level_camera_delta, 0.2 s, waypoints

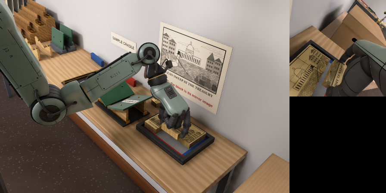R 122 568 681, 0 100 0, 67 0 -74, 46, tips 19 13 149, 20 102 150, 8 54 76, -13 51 67. Base. Camera 646, 3 55 84, 100 -5 0

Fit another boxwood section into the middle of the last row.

R498515502500498500486t500510499i501490499m500500500r500500500 B500500500
